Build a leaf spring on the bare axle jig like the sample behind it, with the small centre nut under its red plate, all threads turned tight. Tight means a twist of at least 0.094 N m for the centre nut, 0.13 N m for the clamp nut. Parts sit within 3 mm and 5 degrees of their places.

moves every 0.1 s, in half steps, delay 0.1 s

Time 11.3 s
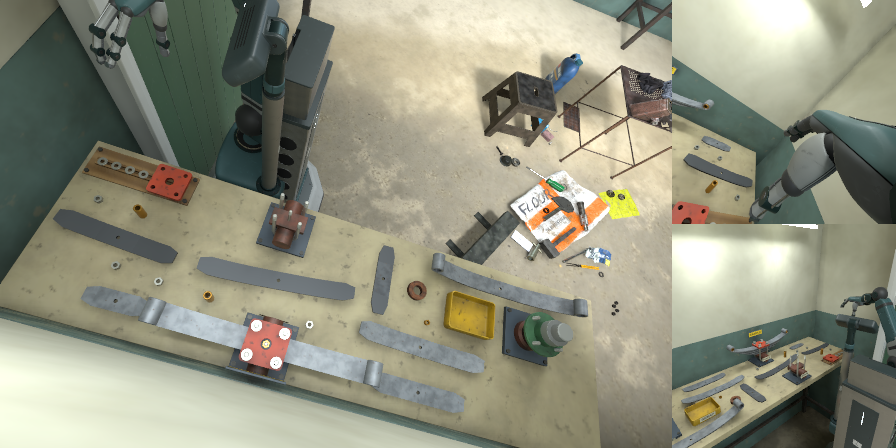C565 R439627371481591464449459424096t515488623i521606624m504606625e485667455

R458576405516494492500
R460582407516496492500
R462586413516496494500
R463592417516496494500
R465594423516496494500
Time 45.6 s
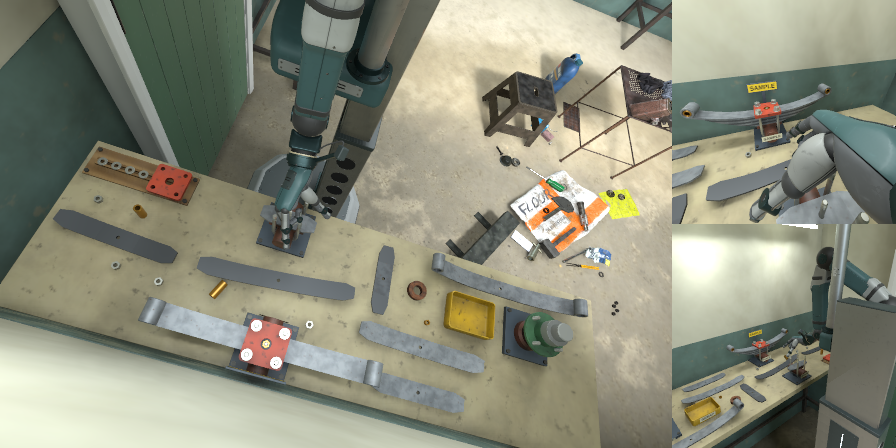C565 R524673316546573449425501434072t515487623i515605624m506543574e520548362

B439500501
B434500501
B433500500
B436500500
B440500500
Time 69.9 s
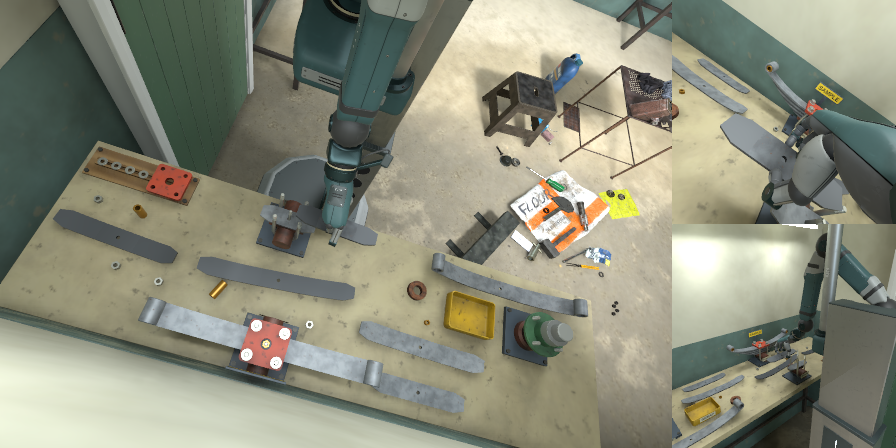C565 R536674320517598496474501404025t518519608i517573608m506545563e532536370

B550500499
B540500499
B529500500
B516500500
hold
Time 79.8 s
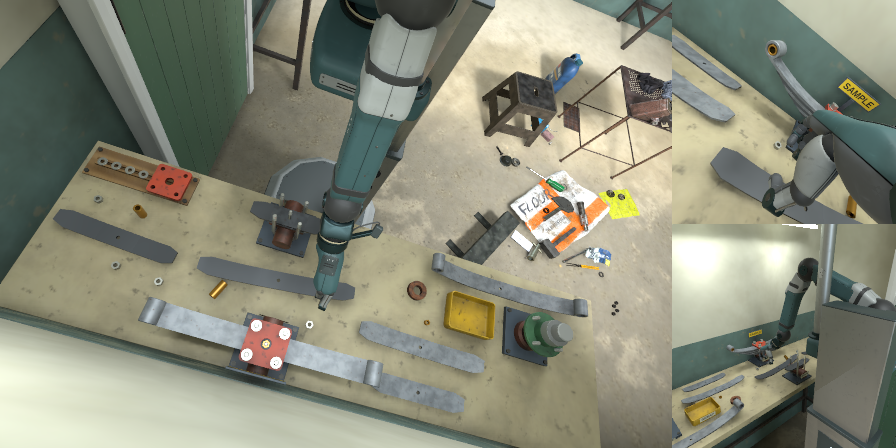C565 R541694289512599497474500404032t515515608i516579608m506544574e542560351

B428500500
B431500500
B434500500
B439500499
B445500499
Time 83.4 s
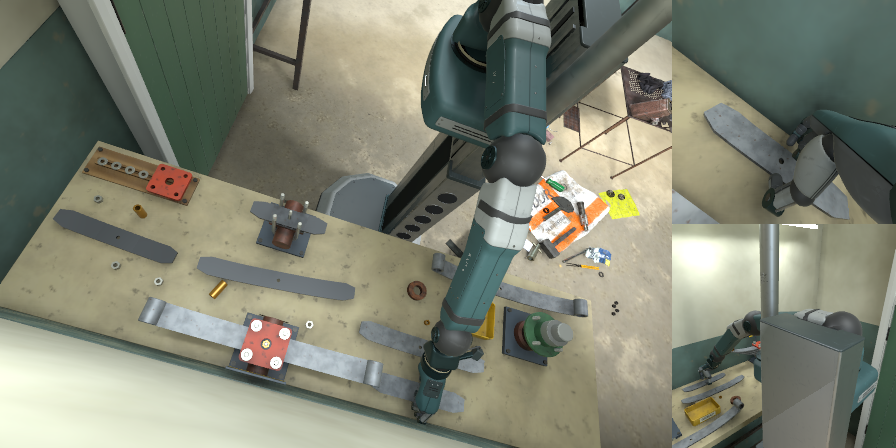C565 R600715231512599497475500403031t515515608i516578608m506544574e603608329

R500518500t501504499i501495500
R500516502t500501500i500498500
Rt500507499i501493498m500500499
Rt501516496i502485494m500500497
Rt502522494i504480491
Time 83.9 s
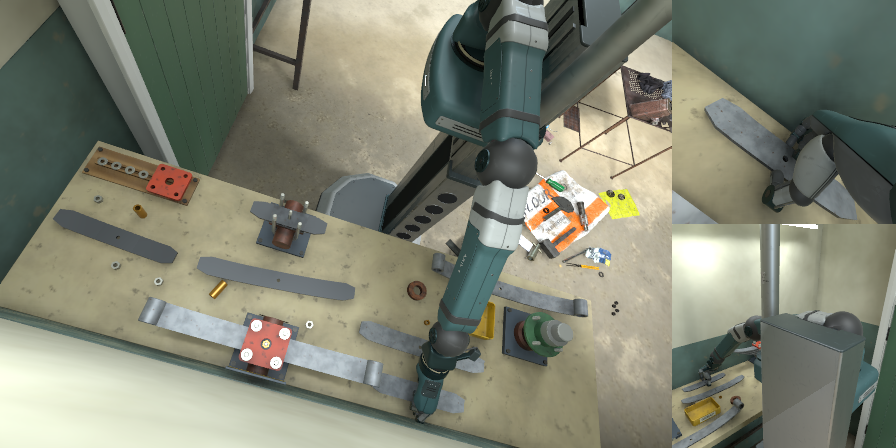C565 R600717230512599497475500403025t517519606i517574607m506544573e603611330

Rm500500497
Ri503479491m500500497
Rm500500497
R500508500m500500497
R500500502
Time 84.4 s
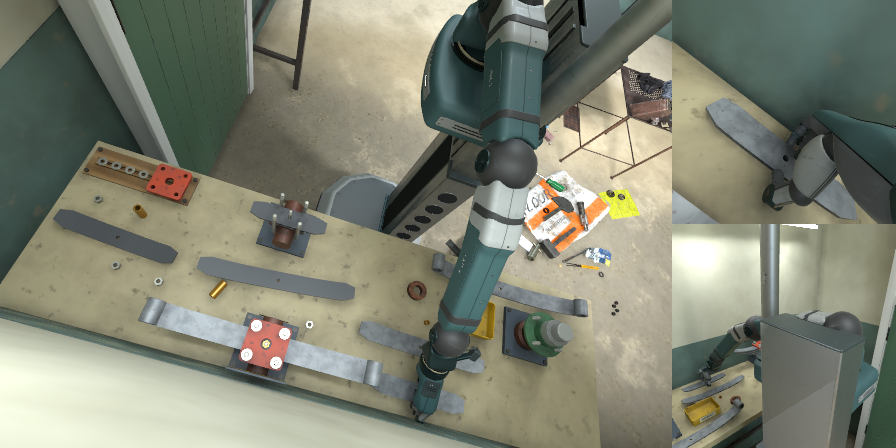C565 R600717230512599497475501403025t517519606i516574607m506544568e603612330

R500488502i504479491m500500497
R500476502
R498454504t501522492m500500497
R498440514
R501436544
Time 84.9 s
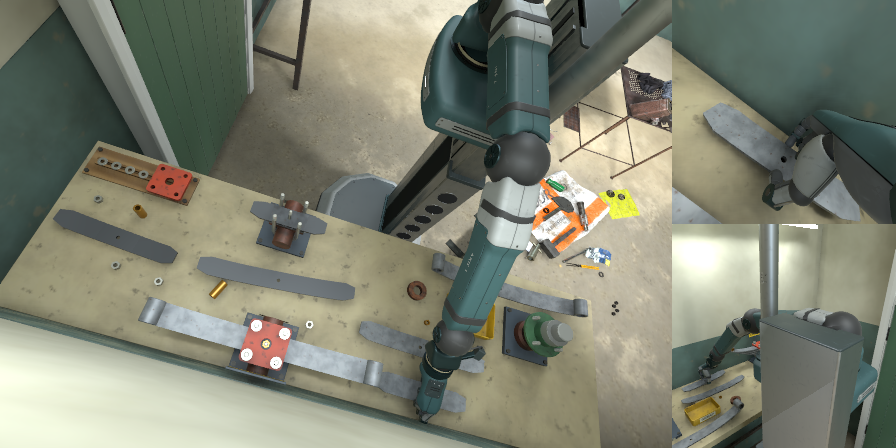C565 R600712231512599497475500403025t517519608i517573608m506544564e603605328

R503442576t501523490m500501499
R506446594
R506450600
R506452600502500500500
R508452598
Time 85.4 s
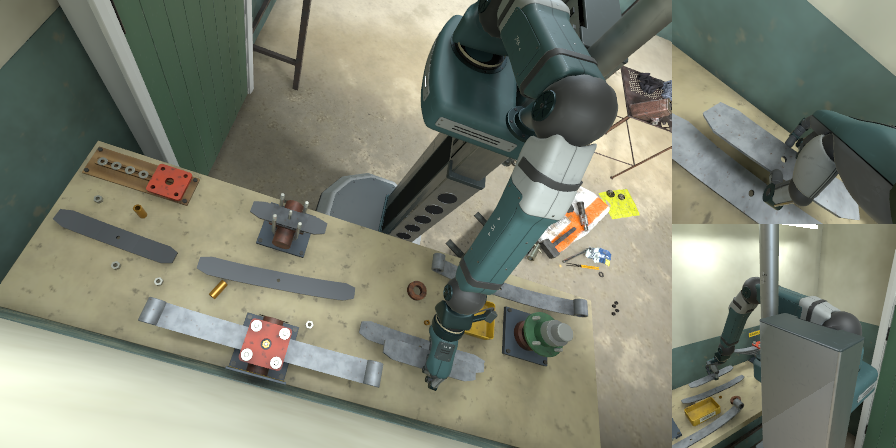C565 R601698251512599497475500403025t517519608i517573608m506545563e603576330

R508450598
R508452596
R506452596
R506452596502500500500
R508452598
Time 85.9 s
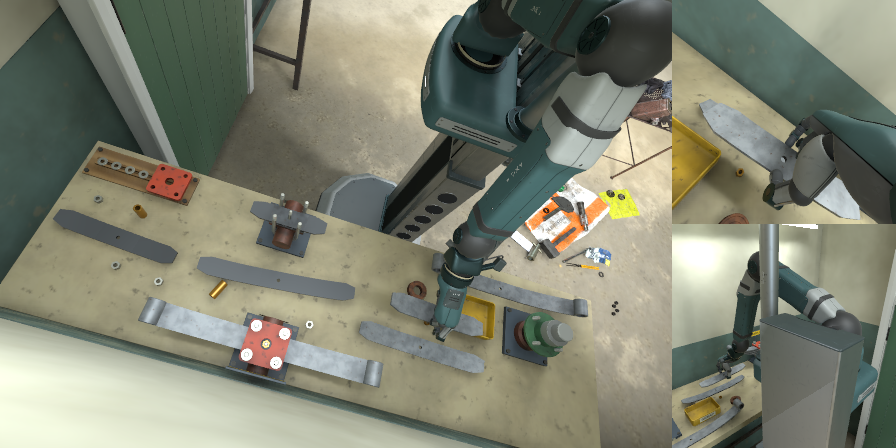C565 R602686276512599497474500403025t517520608i517573608m506545563e603554338

R508454598
R506456592
R505460582
R505470562
R503480540500500500500
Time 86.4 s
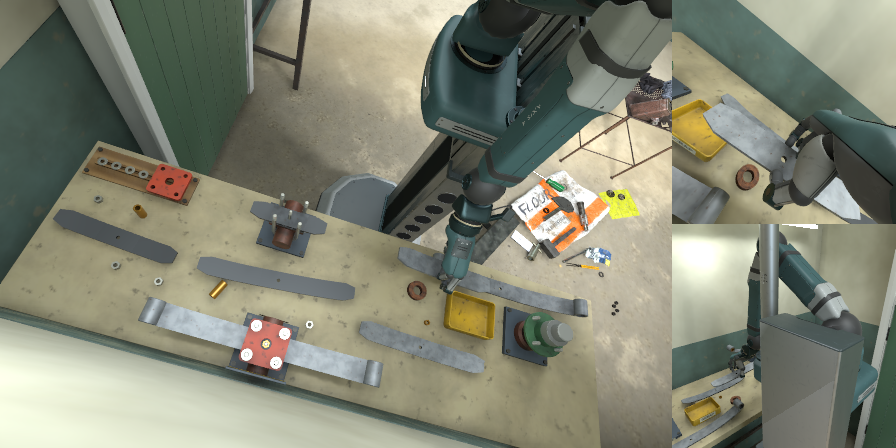C565 R604675299511599497474500403025t517520608i517573608m506545563e604539349

R500490518
hold
R500498500502500500500
hold
hold
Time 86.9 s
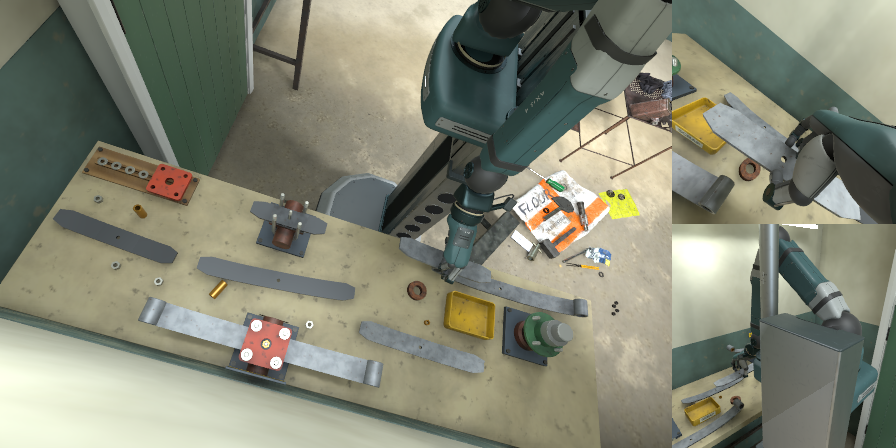C565 R604674303511599497474500403025t517520608i517574608m506545563e604536351

hold
B505500500
B514500500
R498496502 B524500500
B534500500
B543500499
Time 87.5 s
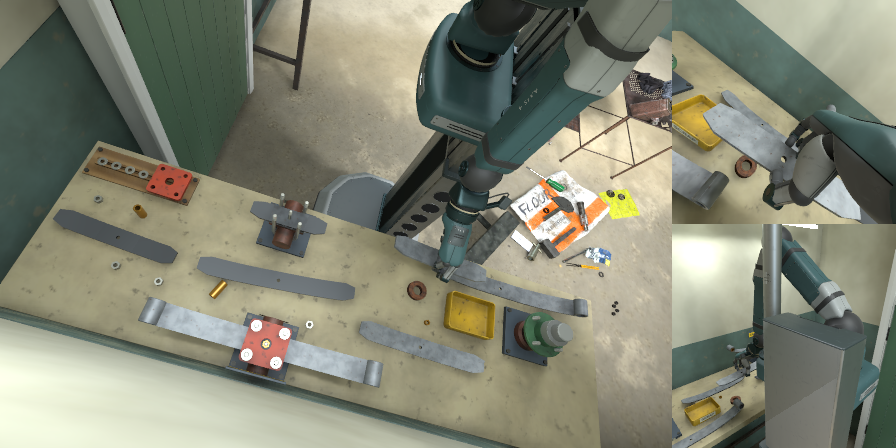C565 R599674304511599497474500403025t517520608i517573608m506545563e599536352

B551500499
B558500500
B564500500
B568500500
B571500499
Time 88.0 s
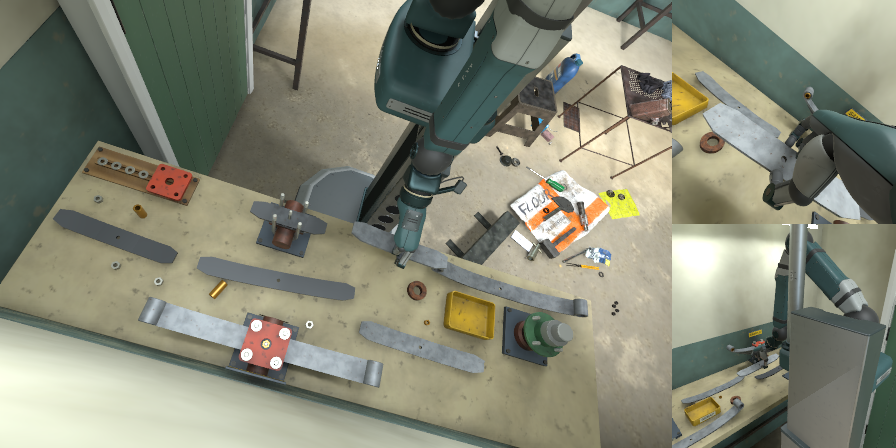C565 R573674311511599497474500403025t517520608i517573608m506545563e573536359

B572500499
B572500499
B570500500
B567500500
B563500500
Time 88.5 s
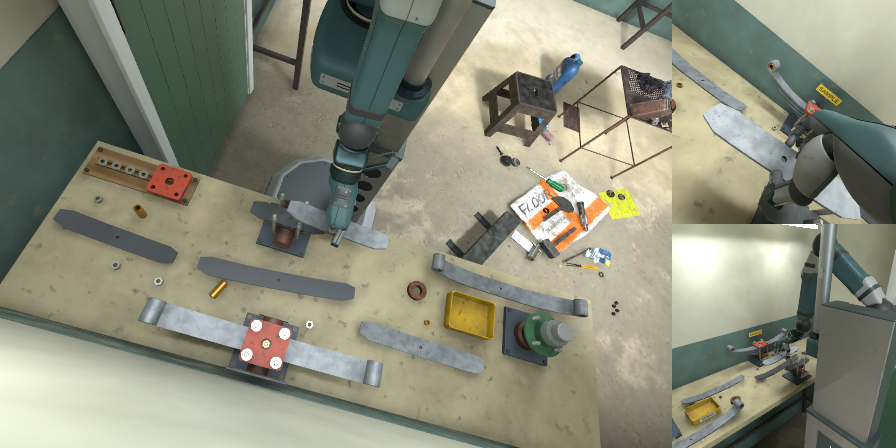C565 R537674320511599497474500404025t517520608i517574608m506545563e537536369

B556500500
Rt502522489i503480491 B549500500
B540500500
B531500499
B521500499
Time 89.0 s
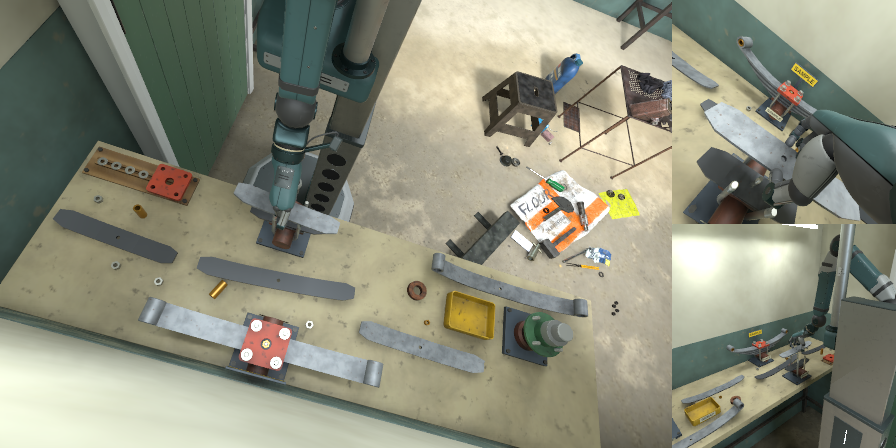C565 R510674327512599497474500403024t518520608i517574609m506545563e510536376

B511500500
hold
hold
hold
hold
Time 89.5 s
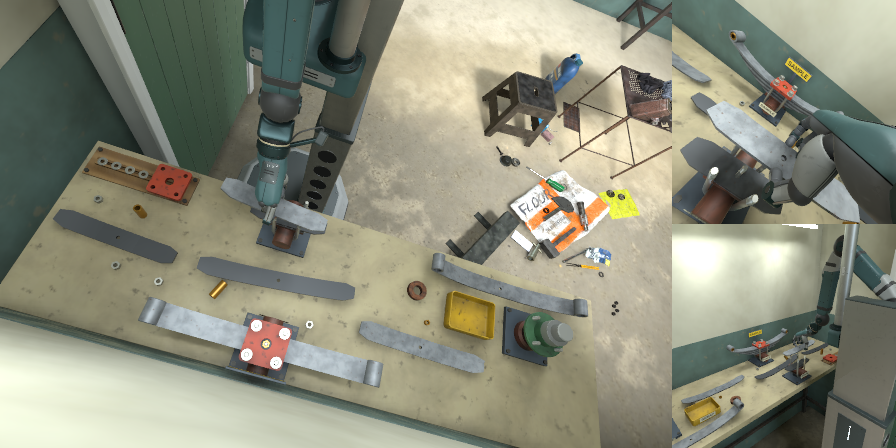C565 R505674328511599497474500404024t518521608i517574609m506545563e505536377

hold
hold
hold
hold
hold
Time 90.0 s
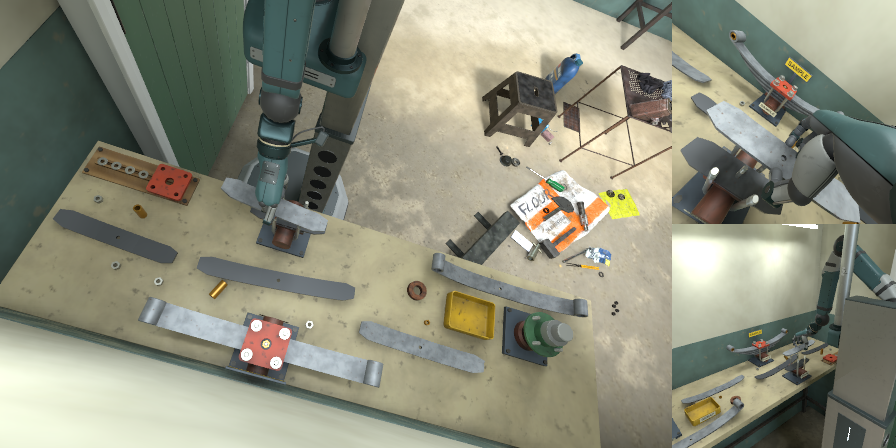C565 R505674328511599497474500404024t518521608i517574609m506545563e505536377

hold
Rt499521490i503478490
hold
R506500502
R518504506502498498500
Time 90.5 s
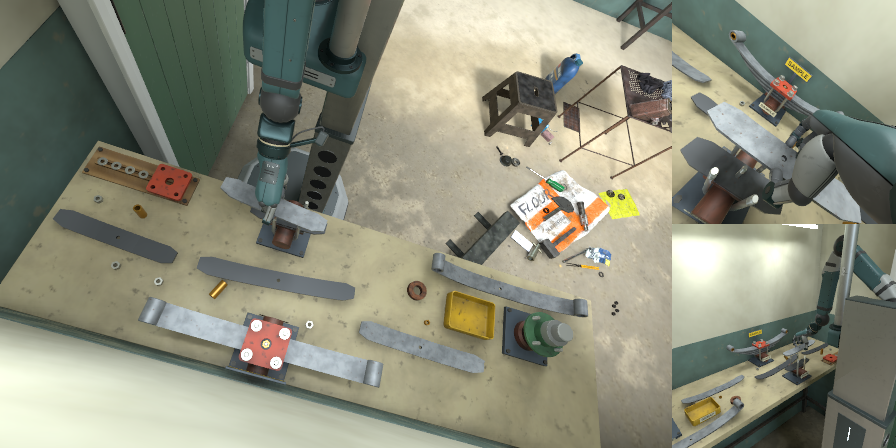C565 R505674328511599497474500404024t518521608i516574609m506545563e505536377

R532508509504494498500
R542512513504492498500
R538518511502494498500
R526524508502496498500
R514528504
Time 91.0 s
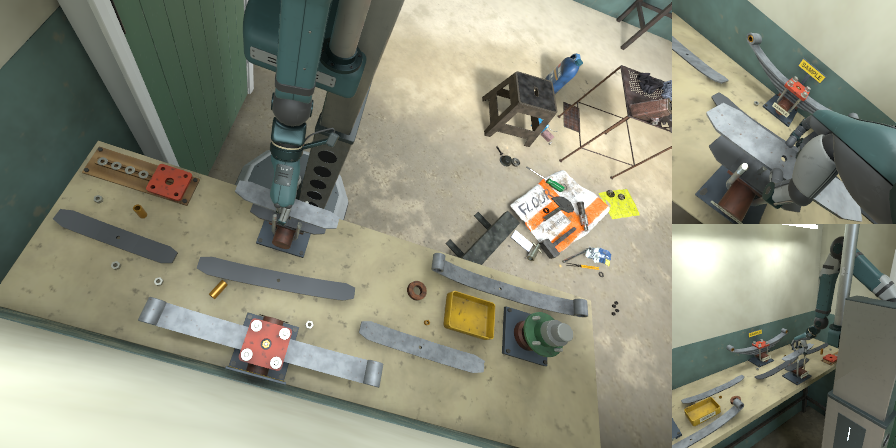C565 R513678331513599500478503402024t517521608i516575609m506545563e509538375

R506528502
R502528502
R500530500
R500532500
R500536500
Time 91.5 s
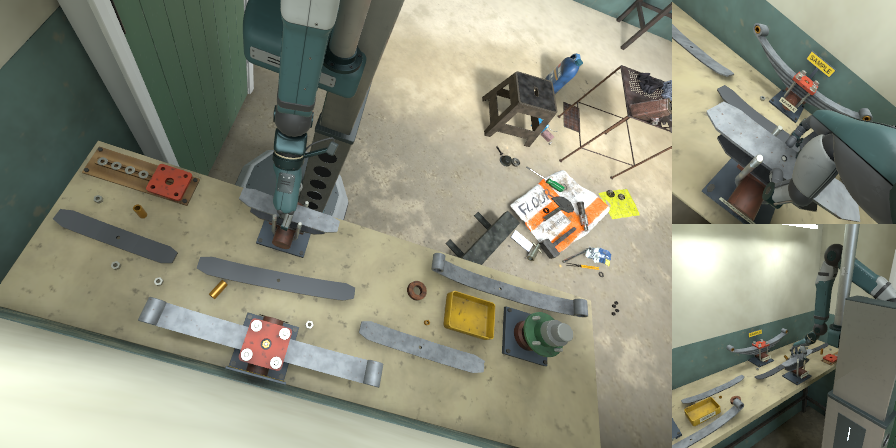C565 R514687331514599501479504402024t517521608i516575609m506545563e510545369

R500534500
R498530502
R498518502
R500506502
hold
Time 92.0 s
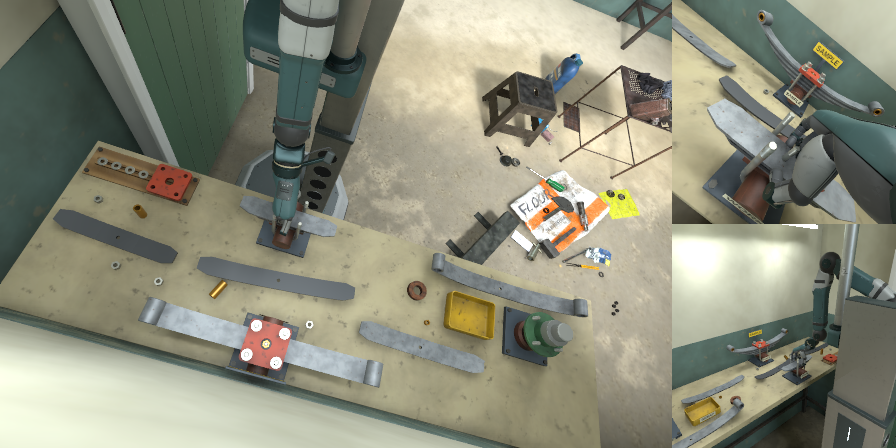C565 R514694331514599501479504402024t517521608i516575609m506545563e509553364

Rt499521490
hold
R498500500t499511496i502488496
Rt501500500i500499500
Rt501498500i500502500
Rt499496500i500505500
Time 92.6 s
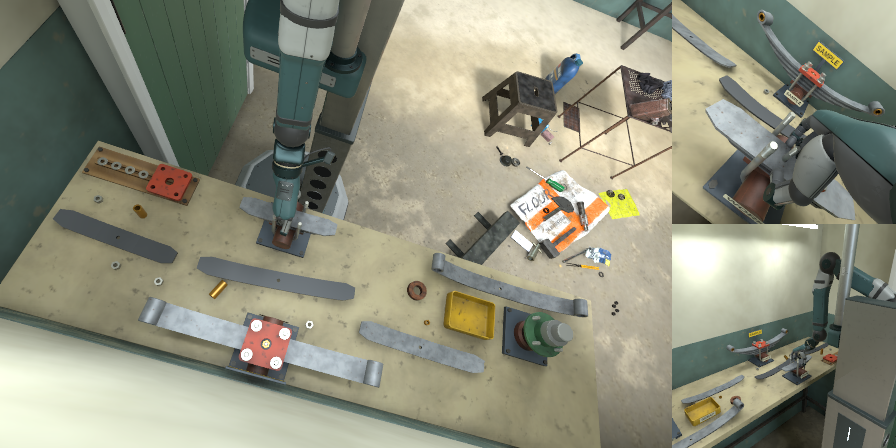C565 R514694331514599501479504402025t516520608i516574609m506545563e509554364

R500500502t497494501i499506501m500499503
Rt499495500i499503500m500499507
Rt500498500m500498507
Ri500499499m500500506
R500490500m500500505
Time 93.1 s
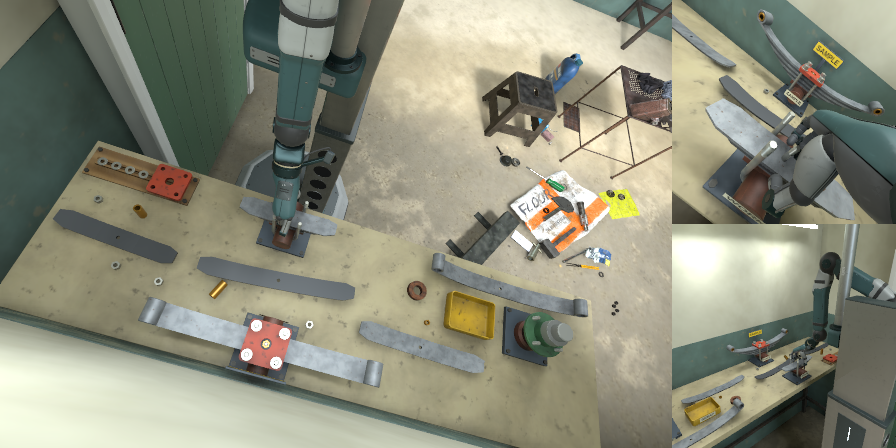C565 R514694331514599501479504402033t516514608i515580609m506543569e509554364

R500474500t500501499
R498446500
R492414498
R462414493500504504500
R416448482500508510500
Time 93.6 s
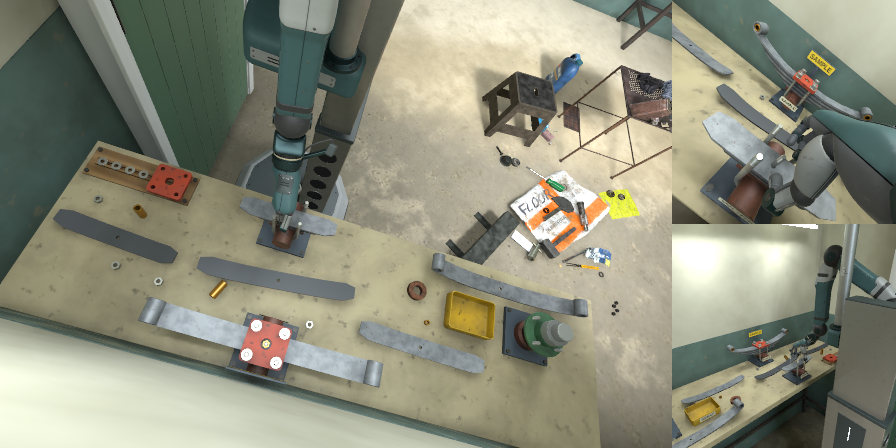C565 R513684331513599501479504402031t516515607i516579609m506543574e509544370

R379484472500510514500
R365498468500510514500
R363502470502510516500
R363504472502508516500
R366518474502506516500
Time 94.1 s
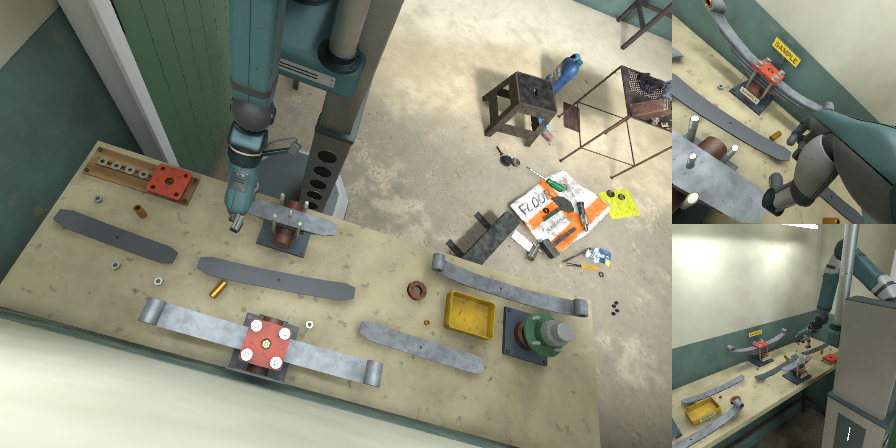C565 R485677324503600501471502404031t516515607i516579609m506543574e495540376

R370540474502504516500
R378556474502504514500
R388564478502502512500
R410556484502502510500
R436542489502500508500
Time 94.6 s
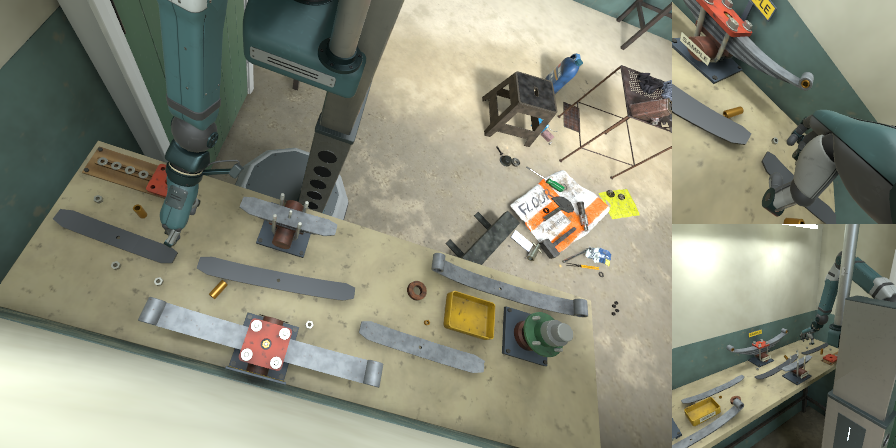C565 R454688317491600504467500406031t516515607i516579609m506543574e478552372

R464524495
hold
hold
hold
B504500500
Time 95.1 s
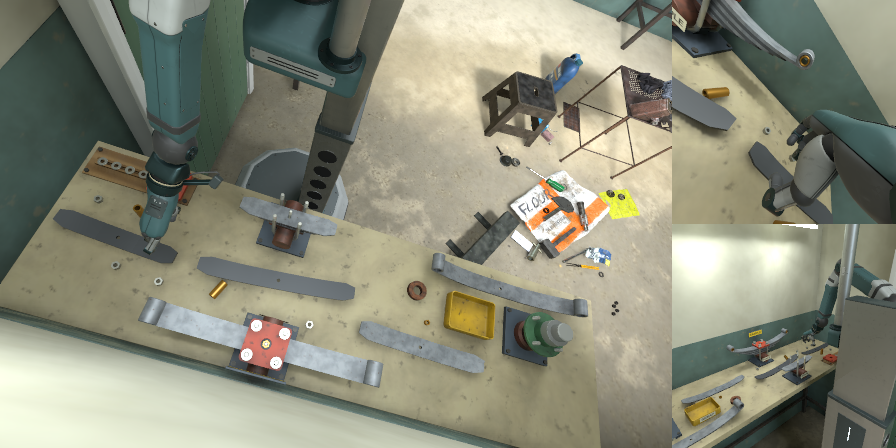C565 R445694316488599505467500406031t516515607i516579609m506543574e473559371

B516500501
B532500502
B546500503
R494502502 B555500504
B556500504
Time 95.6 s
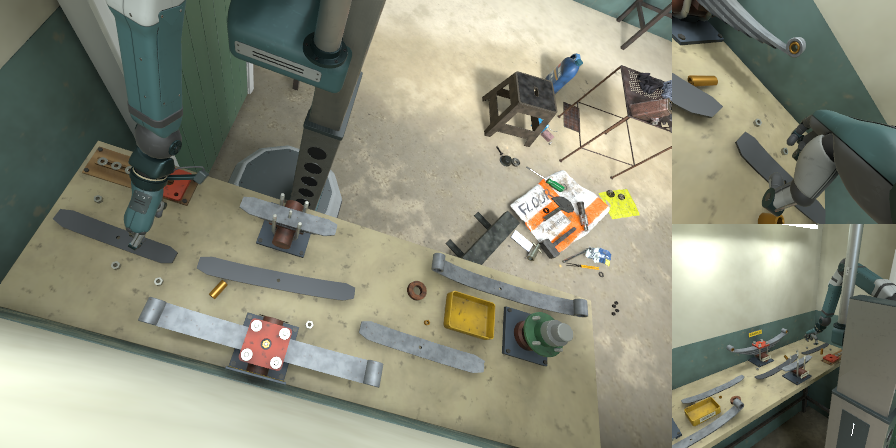C565 R434693319487599505467500406031t516515607i516579609m506543574e463559374

B550500504
B537500503
B522500502
hold
hold
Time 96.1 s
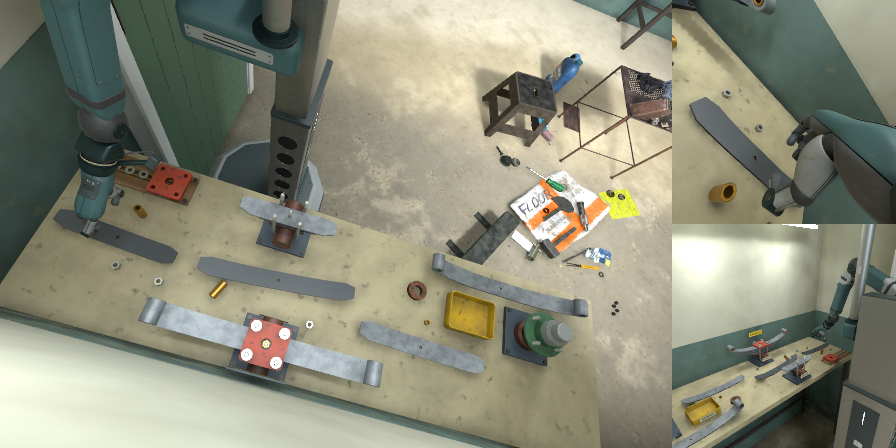C565 R413694323488599504468500405031t516515607i516579609m506543574e442559379

hold
hold
hold
hold
hold
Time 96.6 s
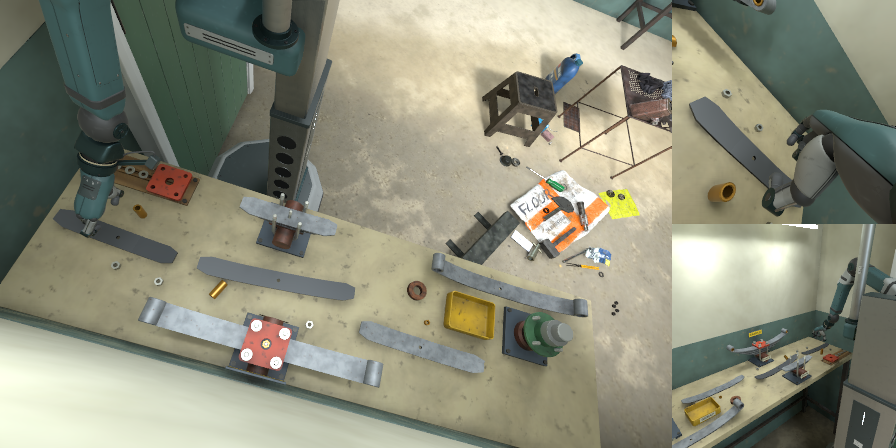C565 R414694323488599504468500405031t516515607i516579609m506543574e442559379

R498512496
R496526492
R494546484
R494558478
R494554480
